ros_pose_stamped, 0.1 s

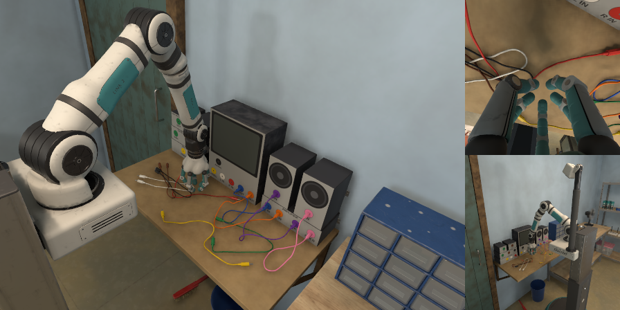R 527 98 70, 0 0 -100, -53 -85 0, 29, tips 0 -23 146, 22 -7 146, 13 18 147, -13 18 146, -21 -7 146. Base. Camera -96 -623 853, 63 55 -55, 69 -72 7
pose: {position: {x: 0.5273, y: 0.0984, z: 0.0705}, orientation: {x: 0.961, y: -0.276, z: 0.002, w: 0.001}}
gripper: {position: 0.0291}
thumb: {thumb_x: 0.0000, thumb_y: -0.0229, thumb_z: 0.1465}
index: {index_x: 0.0216, index_y: -0.0067, index_z: 0.1465}
middle: {middle_x: 0.0133, middle_y: 0.0180, middle_z: 0.1465}
ring: {ring_x: -0.0130, ring_y: 0.0181, ring_z: 0.1462}
little: {little_x: -0.0215, little_y: -0.0068, little_z: 0.1463}
base: {forward: 0.0000, left: 0.0000, turn_left: 0.000}

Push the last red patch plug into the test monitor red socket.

pose: {position: {x: 0.5263, y: 0.0965, z: 0.0695}, orientation: {x: 0.961, y: -0.276, z: 0.002, w: 0.001}}
gripper: {position: 0.0256}
thumb: {thumb_x: 0.0000, thumb_y: -0.0200, thumb_z: 0.1465}
index: {index_x: 0.0186, index_y: -0.0057, index_z: 0.1465}
middle: {middle_x: 0.0113, middle_y: 0.0150, middle_z: 0.1465}
ring: {ring_x: -0.0120, ring_y: 0.0161, ring_z: 0.1462}
little: {little_x: -0.0185, little_y: -0.0058, little_z: 0.1463}
